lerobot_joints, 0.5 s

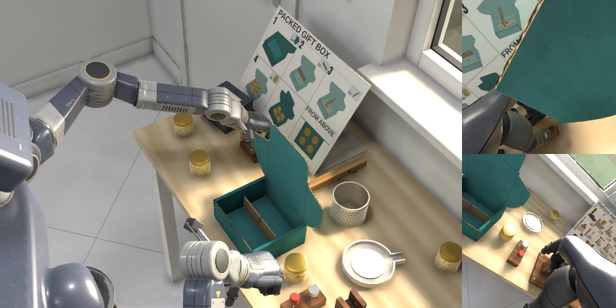R joints 67 74 -62 128 62 -99 47, 412 -236 1013, 0 0 -100, 100 0 0, 72, tips 15 -12 123, 16 105 124, 6 44 74, -10 40 67, -22 39 60. L joints 29 84 -105 53 73 -42 36, 705 220 844, 0 0 -100, -100 0 0, 18, tips 15 -30 125, 24 -64 126, 6 -64 126, -9 -40 66, -21 -39 59. Torso joints 537. Base. Camera 60 -774 2104, 33 59 -74, 86 -50 -1
{"right_j1.pos": 66.6, "right_j2.pos": 73.8, "right_j3.pos": -62.2, "right_j4.pos": 127.8, "right_j5.pos": 62.5, "right_j6.pos": -98.5, "right_j7.pos": 47.0, "right_grip.pos": 75, "right_thumb_x.pos": 15.1, "right_thumb_y.pos": -12.3, "right_thumb_z.pos": 123.0, "right_index_x.pos": 15.6, "right_index_y.pos": 105.4, "right_index_z.pos": 123.8, "right_middle_x.pos": 5.9, "right_middle_y.pos": 43.9, "right_middle_z.pos": 73.9, "right_ring_x.pos": -10.2, "right_ring_y.pos": 39.8, "right_ring_z.pos": 66.5, "right_little_x.pos": -21.6, "right_little_y.pos": 38.9, "right_little_z.pos": 60.1, "left_j1.pos": 28.8, "left_j2.pos": 84.4, "left_j3.pos": -105.0, "left_j4.pos": 52.7, "left_j5.pos": 73.1, "left_j6.pos": -42.1, "left_j7.pos": 36.2, "left_grip.pos": 19, "left_thumb_x.pos": 14.6, "left_thumb_y.pos": -30.2, "left_thumb_z.pos": 124.5, "left_index_x.pos": 23.9, "left_index_y.pos": -63.5, "left_index_z.pos": 125.7, "left_middle_x.pos": 5.9, "left_middle_y.pos": -63.6, "left_middle_z.pos": 125.7, "left_ring_x.pos": -9.4, "left_ring_y.pos": -40.1, "left_ring_z.pos": 65.6, "left_little_x.pos": -21.3, "left_little_y.pos": -38.9, "left_little_z.pos": 59.5, "t1.pos": 537.4, "forward.pos": 0.0, "left.pos": 0.0, "turn_left.pos": 0.0}

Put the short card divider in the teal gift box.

{"right_j1.pos": 66.9, "right_j2.pos": 73.2, "right_j3.pos": -62.9, "right_j4.pos": 128.0, "right_j5.pos": 61.8, "right_j6.pos": -98.1, "right_j7.pos": 46.9, "right_grip.pos": 75, "right_thumb_x.pos": 14.9, "right_thumb_y.pos": -12.0, "right_thumb_z.pos": 123.1, "right_index_x.pos": 15.8, "right_index_y.pos": 105.6, "right_index_z.pos": 124.2, "right_middle_x.pos": 6.0, "right_middle_y.pos": 43.9, "right_middle_z.pos": 73.8, "right_ring_x.pos": -10.4, "right_ring_y.pos": 39.9, "right_ring_z.pos": 67.0, "right_little_x.pos": -21.4, "right_little_y.pos": 38.9, "right_little_z.pos": 60.0, "left_j1.pos": 28.6, "left_j2.pos": 84.0, "left_j3.pos": -105.5, "left_j4.pos": 52.4, "left_j5.pos": 72.8, "left_j6.pos": -41.5, "left_j7.pos": 36.5, "left_grip.pos": 7, "left_thumb_x.pos": 14.6, "left_thumb_y.pos": -35.7, "left_thumb_z.pos": 124.5, "left_index_x.pos": 23.9, "left_index_y.pos": -58.0, "left_index_z.pos": 125.7, "left_middle_x.pos": 5.9, "left_middle_y.pos": -58.1, "left_middle_z.pos": 125.7, "left_ring_x.pos": -9.5, "left_ring_y.pos": -40.0, "left_ring_z.pos": 65.6, "left_little_x.pos": -21.1, "left_little_y.pos": -38.9, "left_little_z.pos": 59.2, "t1.pos": 540.7, "forward.pos": 0.0, "left.pos": 0.1, "turn_left.pos": 0.0}
